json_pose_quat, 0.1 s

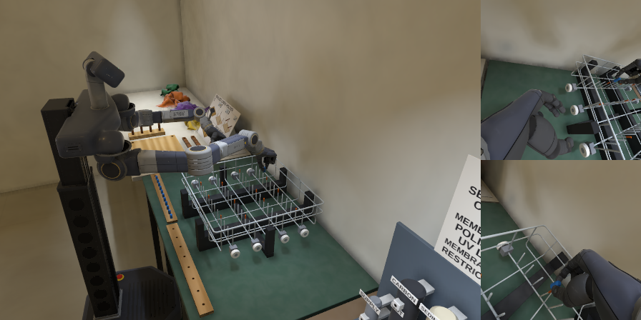R 701 -22 190, 7 4 -100, 86 51 8, 0, tips 17 37 125, 17 58 126, 7 45 63, -10 43 56, -22 42 51. L 537 252 171, -16 -87 -47, -90 -6 43, 46, tips 14 -16 124, 23 -77 125, 6 -78 125, -10 -40 66, -22 -39 59. Base. Camera 264 -1349 986, 21 85 -48, 97 -23 0
{"right": {"position": [0.701, -0.022, 0.190], "rotation": [0.019, 0.495, 0.868, 0.035], "gripper": 0.000, "thumb": [0.017, 0.037, 0.125], "index": [0.017, 0.058, 0.126], "middle": [0.007, 0.045, 0.063], "ring": [-0.010, 0.043, 0.056], "little": [-0.022, 0.042, 0.051]}, "left": {"position": [0.537, 0.252, 0.171], "rotation": [0.467, 0.695, -0.501, 0.219], "gripper": 0.046, "thumb": [0.014, -0.016, 0.124], "index": [0.023, -0.077, 0.125], "middle": [0.006, -0.078, 0.125], "ring": [-0.010, -0.040, 0.066], "little": [-0.022, -0.039, 0.059]}, "base": [0.000, 0.000, 0.000]}

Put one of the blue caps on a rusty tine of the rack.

{"right": {"position": [0.711, -0.028, 0.183], "rotation": [0.022, 0.501, 0.864, 0.039], "thumb": [0.018, 0.047, 0.121], "index": [0.018, 0.048, 0.122], "little": [-0.021, 0.041, 0.051]}, "base": [0.000, 0.000, -0.001]}
